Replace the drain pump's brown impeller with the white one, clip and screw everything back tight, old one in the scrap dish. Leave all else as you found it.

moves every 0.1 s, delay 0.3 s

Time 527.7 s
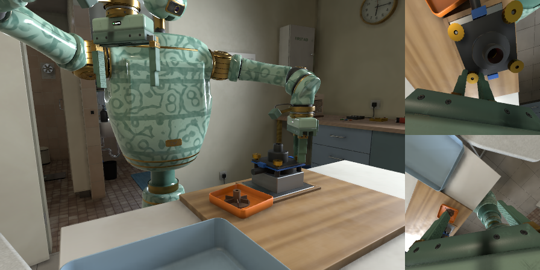C509 R460494379500600500403500524110e389449382 L572549428500600500505500600024e593486496

hold
hold
L500500500500499500500
hold
hold
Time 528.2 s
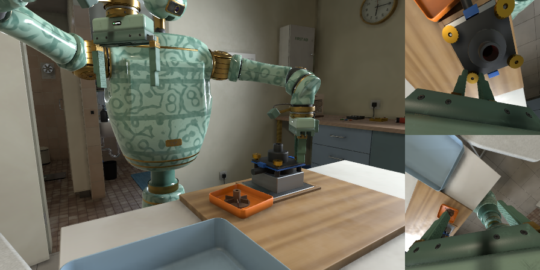C509 R460494379500600500403500524110e389449382 L572549428500600500514500599024e593486496

L500500500500512500500
L500500500500529500500
L500500500499528500500
L500500500499514500500
hold
hold
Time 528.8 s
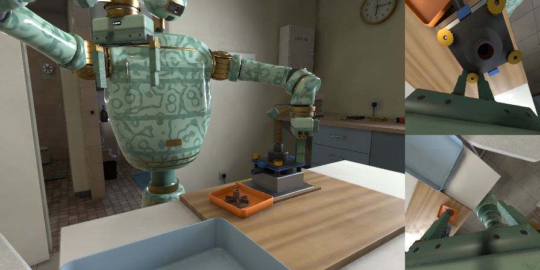C509 R460494379500600500403500524110e389449382 L572549428500600500531500595023e593487496

L499500501500518500500
L499500501500533500500
L500499500500526500500
L500499500
hold
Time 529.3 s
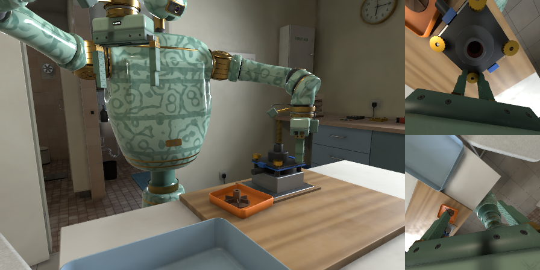C509 R460494379500600500403500524110e389449382 L572549428500600500550500586024e593487496

hold
L500499500500500499513
L500498500500498499500
L499490500500491500500
L499480502500484500500
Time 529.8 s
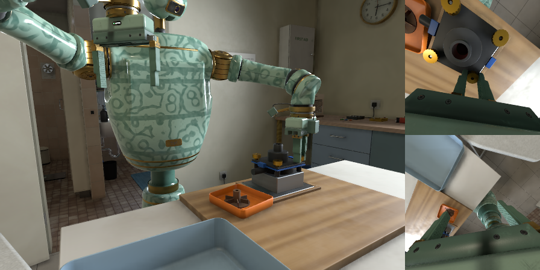C509 R461494379500600500403500524110e389449382 L572549428500600500569500573023e593488496

L497467507499481500500
L493459514500480500500
L487465528500480500500
L482479538500480500500
L482502539500480500500
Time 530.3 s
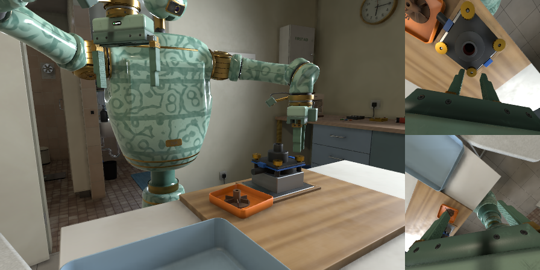C509 R461494379500600500403500524110e389449382 L571539430500600499550500586036e594484497

L484520533501480501500
L490526521501481501500
L495521510501478501500
L498511503500466501500
L499503500500452500500
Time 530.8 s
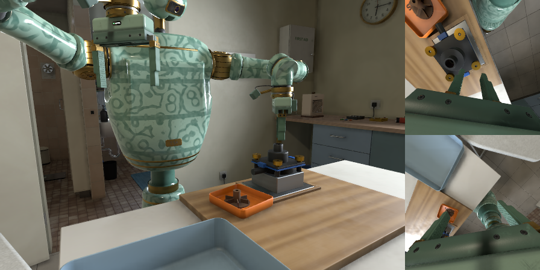C509 R460494380500600500403500524110e389449382 L562537447500600500516500599036e596478509

L500500500500445500500
L500499500500445500500
L500499500500444500500
L500500501500444500500
L500500501499443500500
